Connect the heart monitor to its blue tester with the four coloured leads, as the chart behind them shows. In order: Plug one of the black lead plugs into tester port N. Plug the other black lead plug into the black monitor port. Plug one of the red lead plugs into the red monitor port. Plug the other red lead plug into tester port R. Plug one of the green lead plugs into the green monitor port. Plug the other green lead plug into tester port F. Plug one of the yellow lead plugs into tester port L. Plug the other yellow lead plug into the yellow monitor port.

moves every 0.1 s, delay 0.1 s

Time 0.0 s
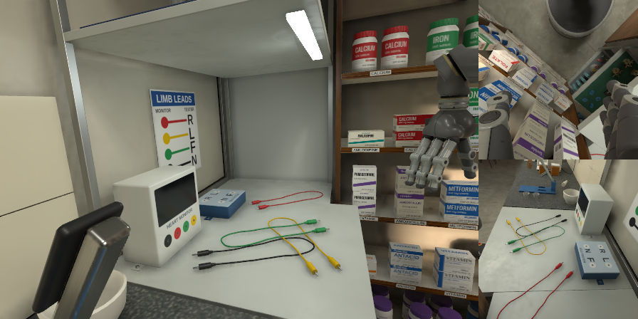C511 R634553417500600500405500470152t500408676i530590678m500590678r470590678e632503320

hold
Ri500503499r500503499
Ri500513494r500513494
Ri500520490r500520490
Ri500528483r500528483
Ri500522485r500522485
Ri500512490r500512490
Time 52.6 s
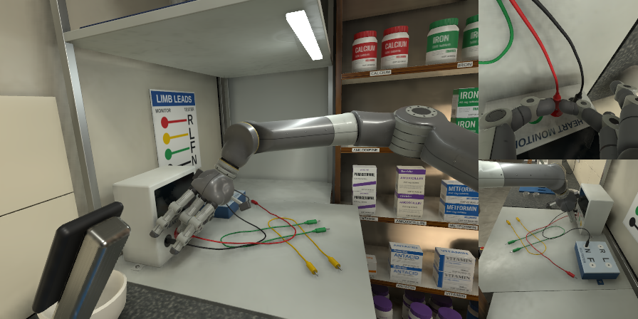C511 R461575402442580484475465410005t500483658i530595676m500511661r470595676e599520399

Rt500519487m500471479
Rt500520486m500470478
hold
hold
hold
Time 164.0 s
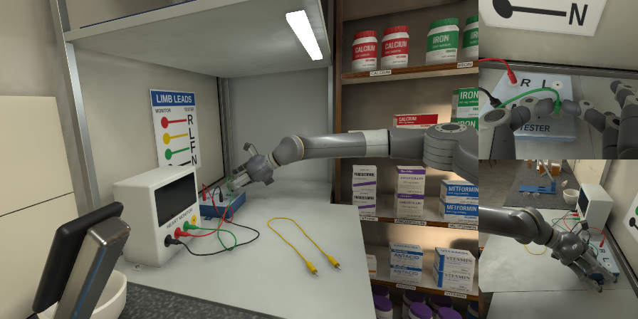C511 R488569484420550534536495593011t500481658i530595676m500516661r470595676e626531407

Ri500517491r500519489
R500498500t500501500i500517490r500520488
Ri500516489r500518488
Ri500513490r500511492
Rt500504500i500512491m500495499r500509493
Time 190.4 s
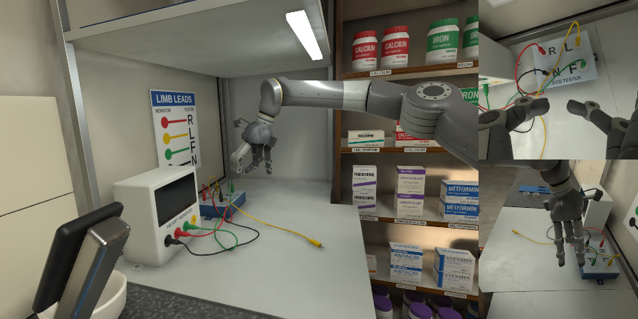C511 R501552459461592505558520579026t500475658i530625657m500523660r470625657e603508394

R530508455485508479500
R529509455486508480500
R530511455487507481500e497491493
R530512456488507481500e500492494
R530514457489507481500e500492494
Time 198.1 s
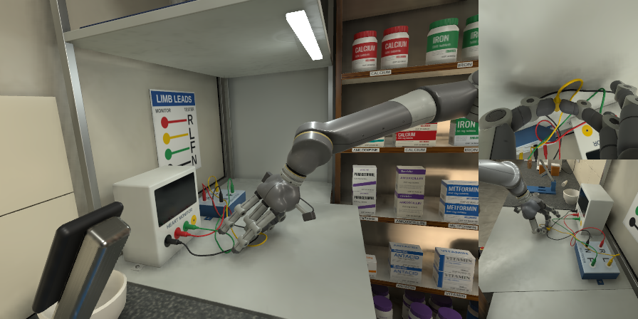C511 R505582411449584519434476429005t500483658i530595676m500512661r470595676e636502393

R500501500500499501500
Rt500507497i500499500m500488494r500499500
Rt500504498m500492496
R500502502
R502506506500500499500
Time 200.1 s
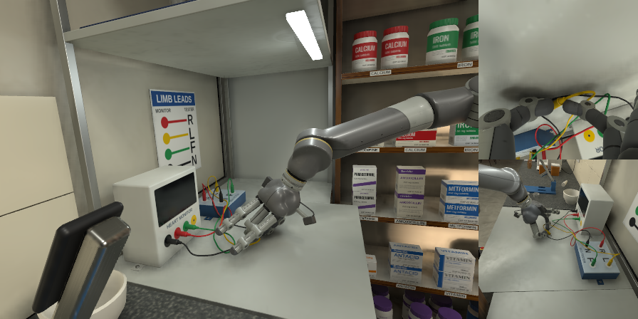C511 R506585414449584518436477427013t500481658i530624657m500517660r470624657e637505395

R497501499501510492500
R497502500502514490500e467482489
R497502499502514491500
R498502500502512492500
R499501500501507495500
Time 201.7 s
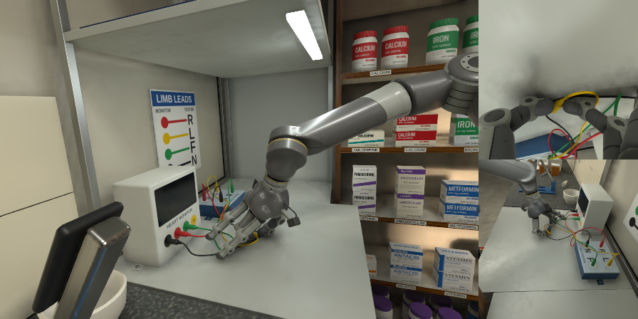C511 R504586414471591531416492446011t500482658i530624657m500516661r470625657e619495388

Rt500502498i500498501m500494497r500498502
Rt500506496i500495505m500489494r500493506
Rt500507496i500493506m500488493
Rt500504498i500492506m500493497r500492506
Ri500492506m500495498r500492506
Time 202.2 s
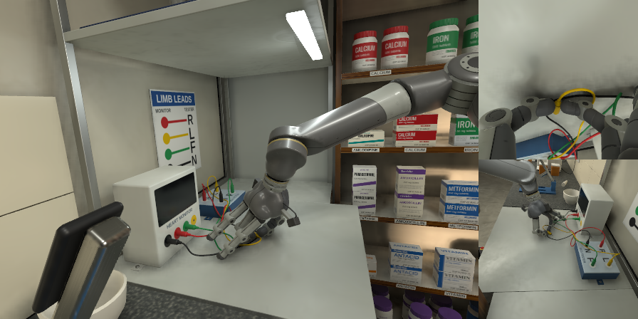C511 R504587414471591531416492446007t500483658i530620661m500513659r470620661e619495389

Ri500492506m500494497r500492506
Rt500506497i500492506m500492496r500492505
Rm500490495r500492505
R500501501t500507496i500492506m500489494r500492505
Rt500508496m500488494r500492505
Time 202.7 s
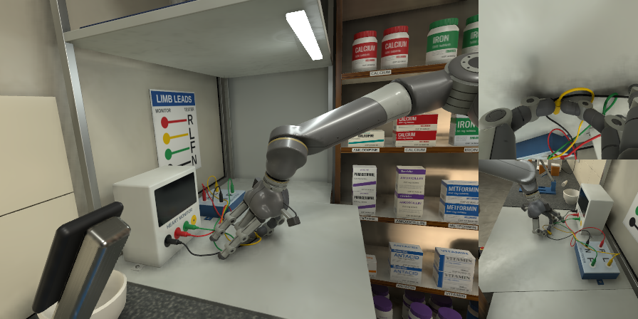C511 R504586414471591530416491446007t500483658i530616664m500513660r470608669e619495389

Ri500492505m500487493r500492505
Ri500492505r500492504
Rt500509495i500492505
hold
Ri500492505r500497501
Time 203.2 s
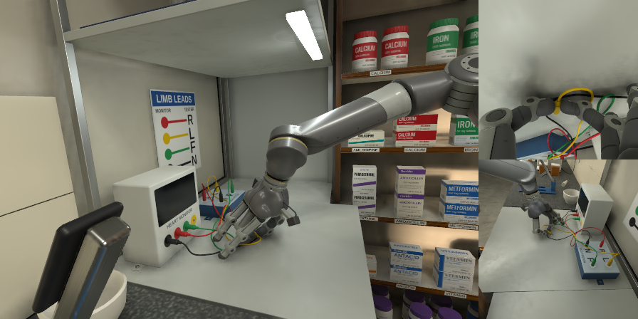C511 R504586414470591530416490446006t500483658i530614665m500513659r470597675e619496389

R501501501
R501498501
R500494500
R500488500i500492505
R498479500500497500500i500492505
R496470501498494501500i500492505
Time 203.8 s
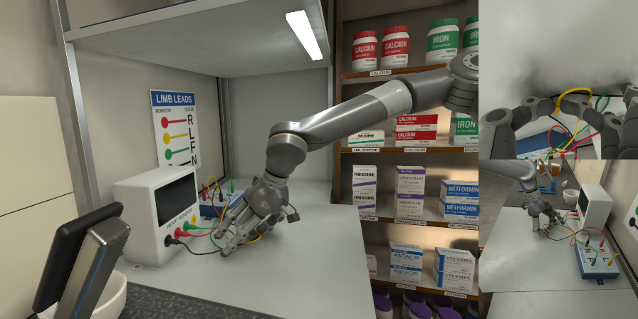C511 R504583414471591530416491446006t500484658i530607670m500513659r470595676e620494388

R492465501496490502500i500491504e509503503
R487462502494486504500e508512510
R480465503493481506500
R473472504492476509500i500498501
R468485504492475511500
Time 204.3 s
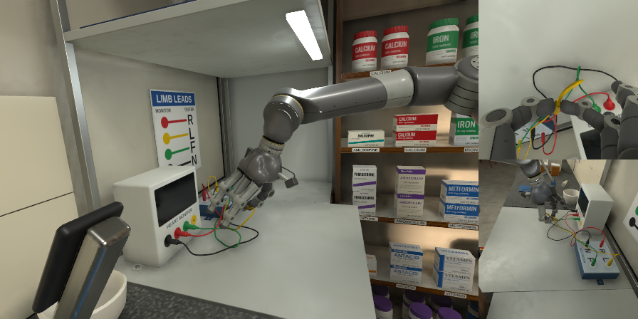C511 R498564414460591515432482429006t500484658i530596675m500513659r470595676e623498391

R467500504494477511500
R468513503496481511500
R472523503497485510500e485543519
R478528504498490507500e487537514
R484529504499495504500e490528509
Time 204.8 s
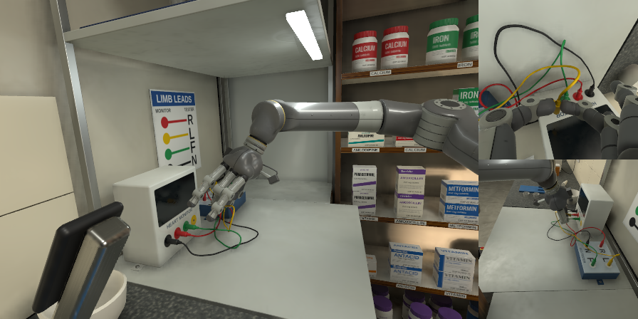C511 R481566416444581485470464412006t500484658i530595676m500513659r470595676e615519402

R489524502
R493517503500500501500
R496509502
hold
R500500500
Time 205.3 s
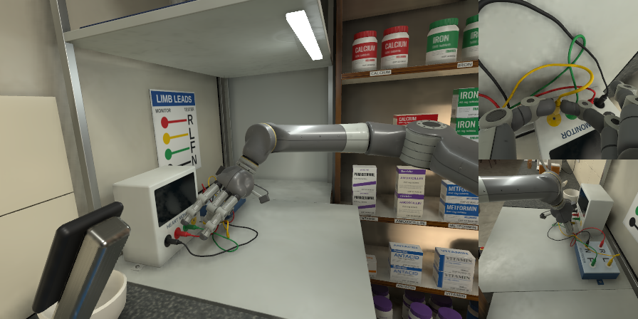C511 R474577417442579481476461411006t500484658i530595676m500513659r470595676e610529405

R500500500
hold
R498499501t500513493i500501499m500481489r500501500
R494498503500501500500t500515491i500501500m500478486
R492498504m500477486
R493499503t500515491r500499500
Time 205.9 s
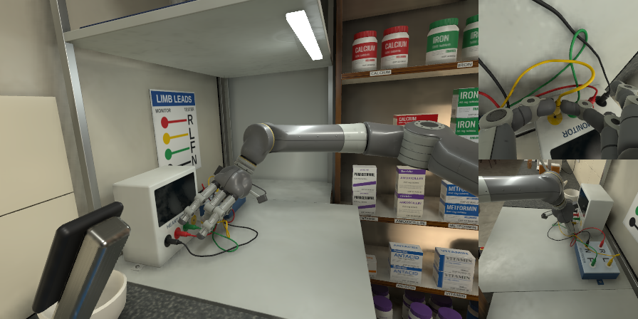C511 R473577418442579482475461411005t500484658i530596676m500513659r470596676e609529405

R494500503i500499500
R495500502
R495500501
R495499501500499501500
R495499501500498501500
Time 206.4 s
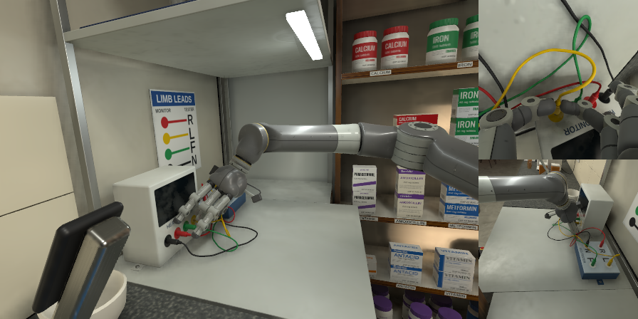C511 R470576419442579482475461411005t500484658i530595676m500513659r470595676e605529404

R494500502500498501500
R493499502
R494499501
hold
hold
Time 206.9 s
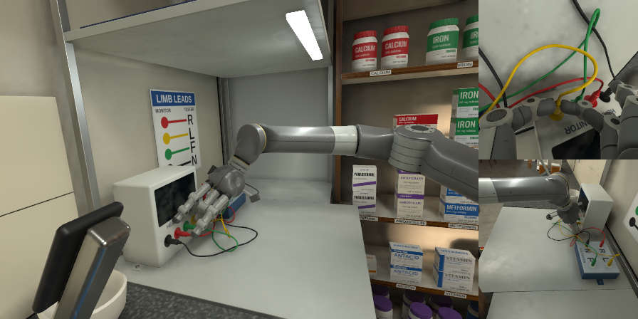C511 R468577420441578480478461411005t500484658i530595676m500513659r470595676e603530404

R495499500
hold
R497499500t500511493i500508497m500483490r500505498
R498499499t500504497i500520489m500494496r500516491
Rt500498499i500522487m500503500r500520489
R499499498t500497500i500518488m500504501r500518489
R502500498500502500500i500513489m500504501r500515489
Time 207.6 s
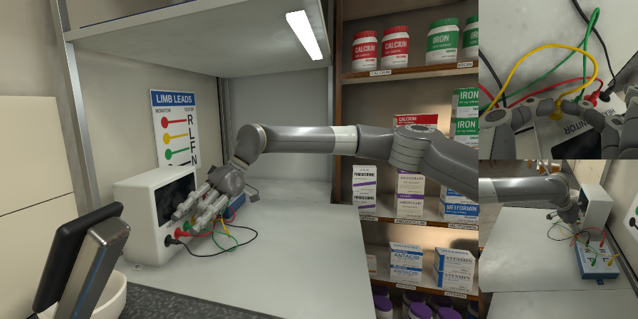C511 R468576420441578480478461411008t500483658i530614665m500514659r470611667e603530404

R506500497499503500500m500503501r500511491
R509500496499503500500t500499500m500501500
R508501496499504500500i500505496
R504501497i500505496
hold
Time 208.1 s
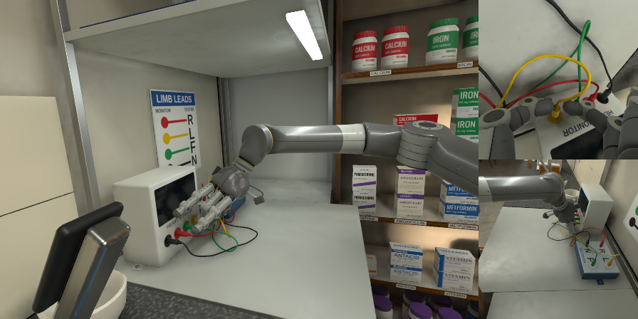C511 R471577418440578483472460413013t500481658i530621661m500517660r470624657e608529405

Rt500501500i500503497
hold
Rt500504500m500496500
R500501499t500505500m500495500
Rm500495500
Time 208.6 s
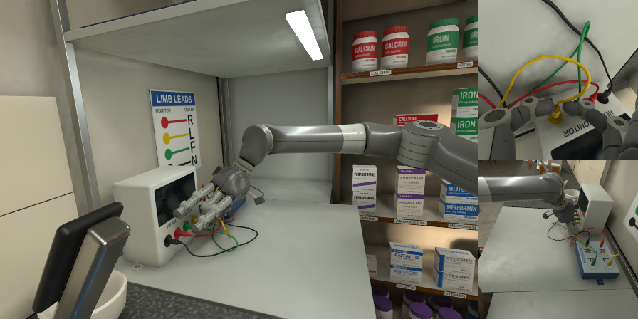C511 R471577418440578483472460413010t500483658i530624657m500516660r470624657e608528405

R500501500t500504500m500495500
Rt500503500m500495500
Rt500499500m500498500
R499500500t500506496i500497503m500489493r500497503
R497499501t500514491i500493506m500478485r500493506
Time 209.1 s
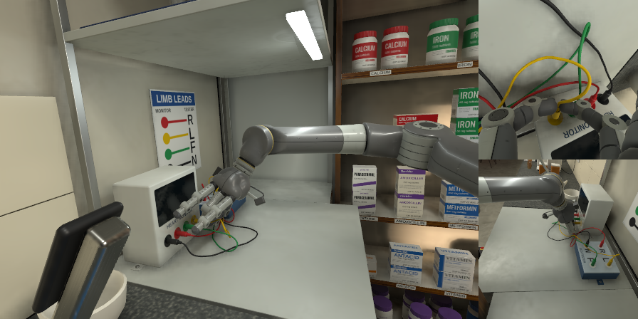C511 R471577418440578483473460413002t500486658i530625657m500511661r470625657e608529405

R496499503t500519488m500471478
R493499504i500492506r500492506
R490499504i500492506m500472480r500492506
R490499503i500492506r500492506
R493499503i500492505r500492505
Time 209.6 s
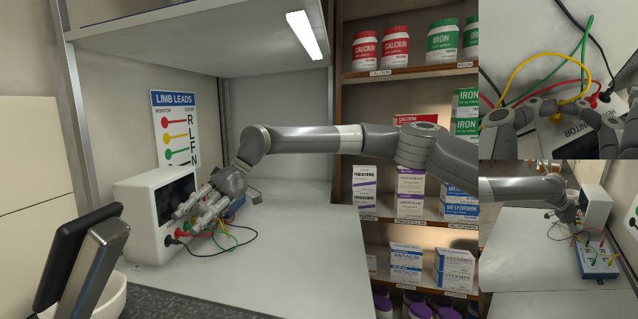C511 R470577419440578483472459413000t500488656i530614666m500509658r470614666e606529404

Ri500492505r500492505
Ri500493504m500473481r500493504
R496498502t500511493i500501499m500480487r500501499
R499498501t500501498i500512492m500495496r500512492e502503501
R501498500t500493501i500516489m500507501r500516489
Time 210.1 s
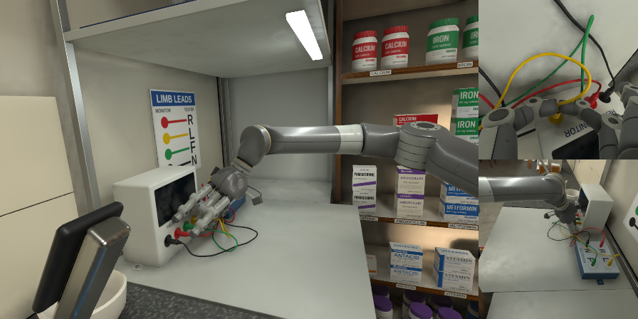C511 R470577419440578483472460413000t500488656i530606670m500509659r470606671e606529404

R502499499t500493501i500515489m500509501r500515489
Rt500493502i500509492m500509502r500509492
Rt500496501m500505501
Rt500499501m500501501
Rm500499500r500502499
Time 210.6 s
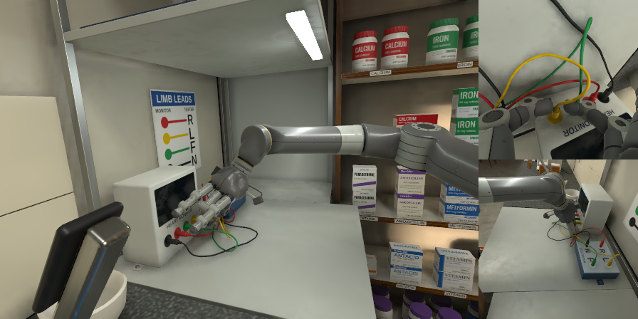C511 R470577418440578483473460413015t500480658i530623658m500519660r470623658e607530405

R501499500t500496500m500503500
R502496502t500494500m500505500
R504491503
R508486502m500503500
R514483501
R522480499
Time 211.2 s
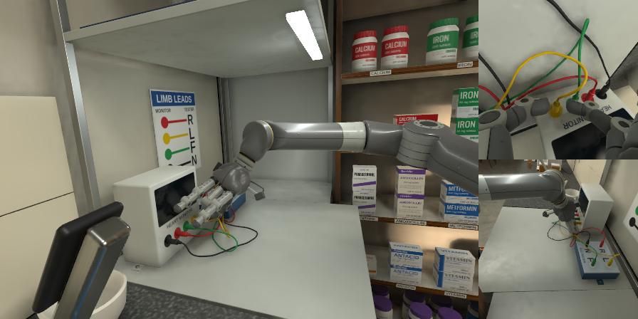C511 R472573419440578483472460413025t500475658i530624657m500523660r470625657e609527405

R531478495t500497500m500503500
R539480489t500488502m500511500e541489499
R545483484m500512501
R549486482
R550487480
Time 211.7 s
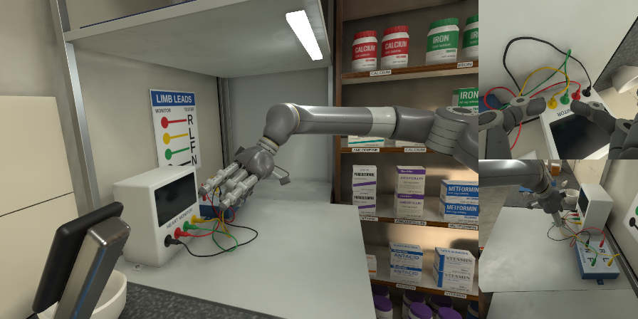C511 R491563415440578484472460413041t500467659i530624657m500531661r470625657e628520404

R546488481t500498500
R539490484499499500500e538498490
R529493488e528502493
R521495492
R511497495
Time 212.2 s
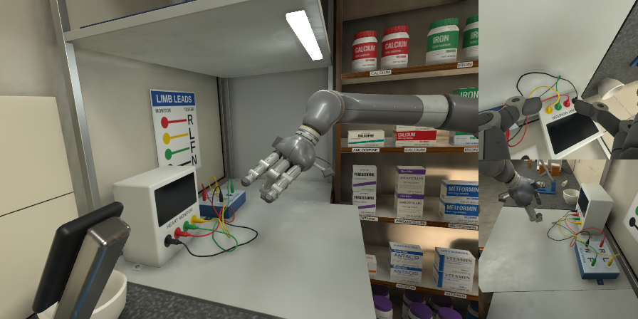C511 R514557406439578483473460413049t500463659i530624657m500535661r470625657e652517398

hold
hold
hold
hold
hold
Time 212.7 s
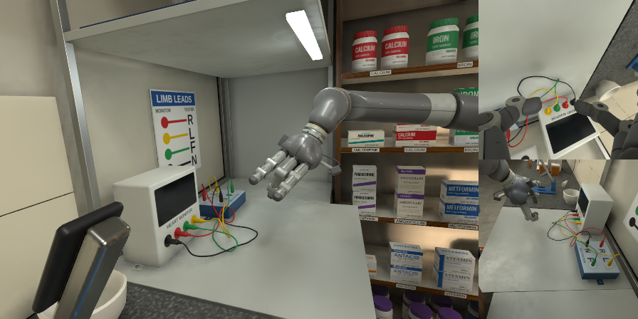C511 R517556405440578483473459413049t500463659i530624657m500535661r470625657e654517398

hold
hold
hold
hold
hold
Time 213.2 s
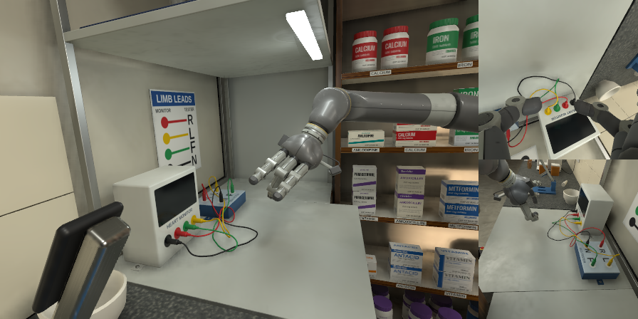C511 R517556405440578483473459413049t500463659i530624657m500535661r470625657e654517398

hold
